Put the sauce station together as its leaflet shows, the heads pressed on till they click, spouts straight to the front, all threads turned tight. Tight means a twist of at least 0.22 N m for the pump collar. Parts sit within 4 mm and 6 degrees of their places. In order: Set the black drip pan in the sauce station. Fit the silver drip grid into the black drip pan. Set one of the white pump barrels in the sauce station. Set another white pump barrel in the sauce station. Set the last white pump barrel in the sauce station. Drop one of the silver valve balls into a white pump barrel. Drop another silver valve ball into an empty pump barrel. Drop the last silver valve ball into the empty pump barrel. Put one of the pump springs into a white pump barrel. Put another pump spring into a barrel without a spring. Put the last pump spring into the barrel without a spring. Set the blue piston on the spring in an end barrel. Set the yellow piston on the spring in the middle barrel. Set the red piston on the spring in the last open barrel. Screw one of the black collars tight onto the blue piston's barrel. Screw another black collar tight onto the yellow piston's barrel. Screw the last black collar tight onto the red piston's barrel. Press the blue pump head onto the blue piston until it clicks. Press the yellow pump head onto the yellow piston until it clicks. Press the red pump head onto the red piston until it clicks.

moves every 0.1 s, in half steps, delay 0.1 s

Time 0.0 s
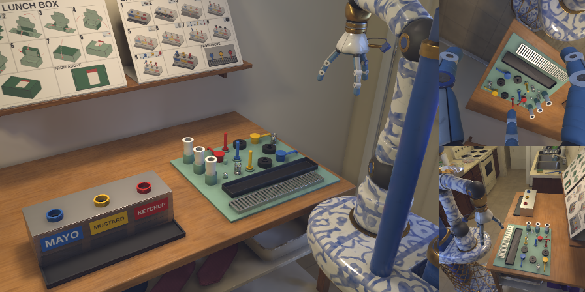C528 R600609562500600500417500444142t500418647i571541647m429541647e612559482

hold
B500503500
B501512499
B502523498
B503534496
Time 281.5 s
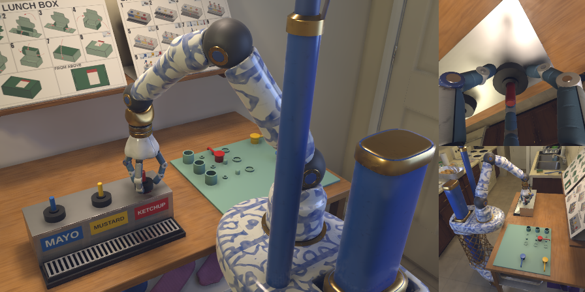C528 R453663501500600500583500445051t500466647i528516646m469515646e507555459

Rt500496499i504503500m497503500
R500500500t500496500i504503501
Ri504502501m498503501
hold
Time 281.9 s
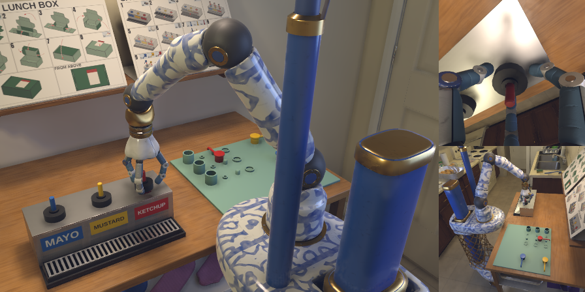C528 R453663501500600500583500445059t500461646i532519646m467518646e506555459

R500500500500490500500e497502495
R500500500500450500500e501500502
R500500500500410500500
R500498500500392500500
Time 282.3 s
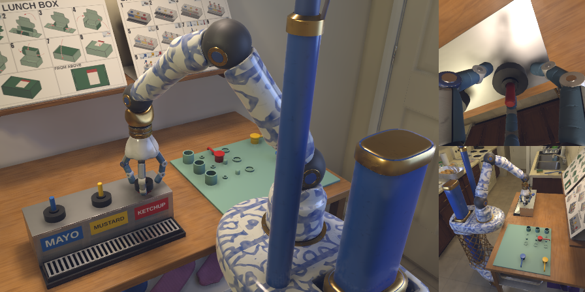C528 R453663501500600500594500466062t500461647i533519647m466519647e506556459

R500498500498388501500
R500500500498386501500
R500500500500386500500
R500500500501386502500
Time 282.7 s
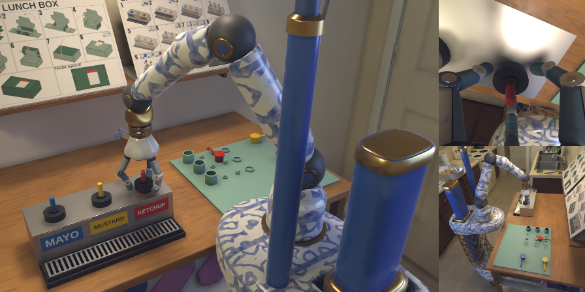C528 R453663501501600499589500546062t500461647i533519647m466519647e508554464

R500500500499388503500
R500498500498386501500
R500498500500386500500
R500500500500388500500
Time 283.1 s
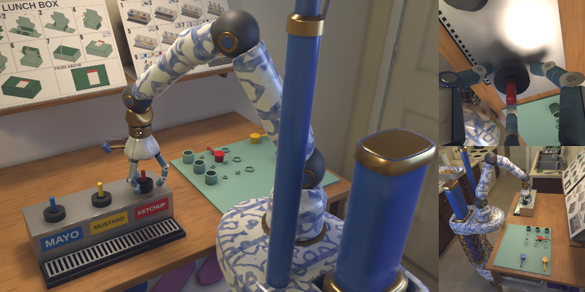C528 R453663501500600500526500597062t500461647i533519647m466519647e511553469

R502500499500388500500
R500500500500386500500
R500500500500386500500
R500500500500388500500
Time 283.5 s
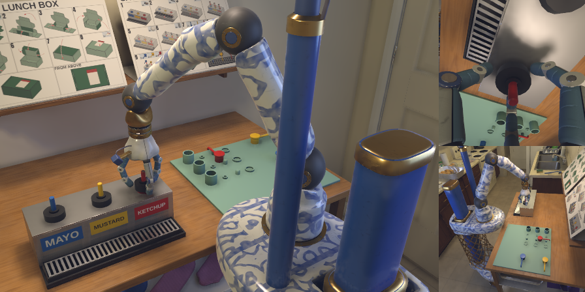C528 R453663501501600500447500585062t500461647i533519647m466519647e512553473

R500500500500388500500
R500500500500388500500
R500500500500386500500
R500500500500386500500
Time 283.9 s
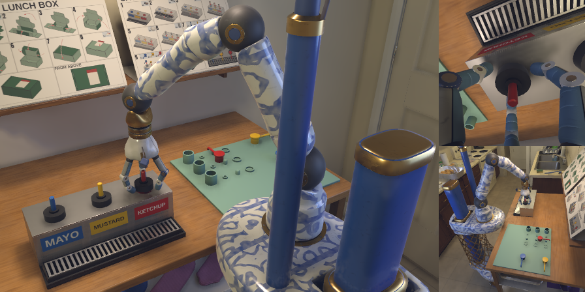C528 R453663501500600501402500518062t500461647i533519647m466519647e514552476

R500500500500388500500
R500500500500388500500
R501500502500386500500
R502500499500386500500
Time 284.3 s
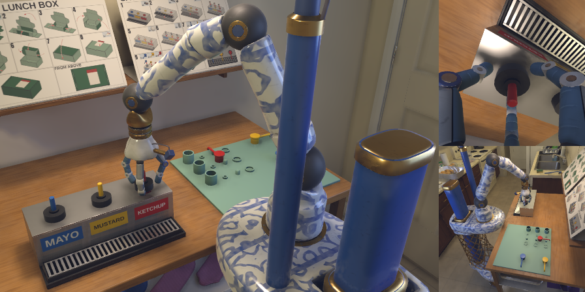C528 R453663501500600501420500440062t500461647i533519647m466519647e515552480

R502498499500386500500
R500498500500388500500
R500500500500388500500e504502514
R500500500500388500500
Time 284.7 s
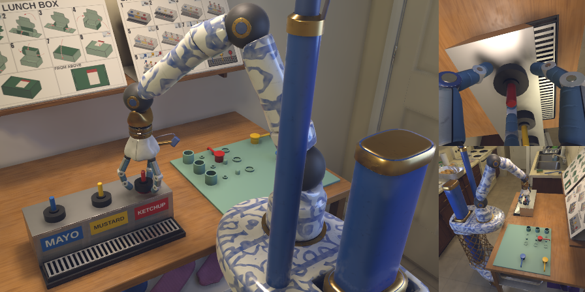C528 R453663501500600500490500401062t500461647i533519647m466519647e517553484

R500500500500386500500
R501500502500386500500
R500500500498386501500
R500500500498386501500
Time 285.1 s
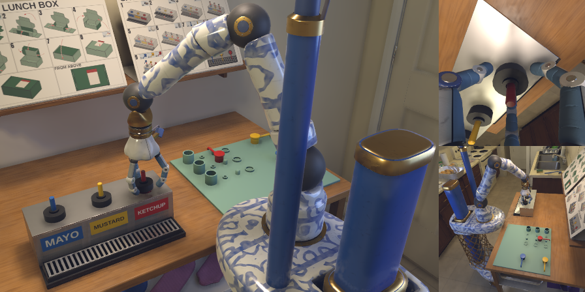C528 R453664501500600500567500425062t500461647i533519647m466519647e518553488

R500500500501398502500
R500500500501438502500
R500498500500478500500
hold
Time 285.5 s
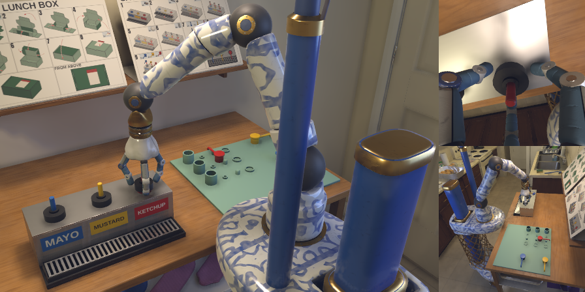C528 R453664501500600499597500475062t500461647i533519647m466519647e519554493

hold
Rt500504500i497498500m504499500
Rt500505500i496498500m505498500
Rt500505500i496498500m505497500
Rt500505500i496498500m505497500
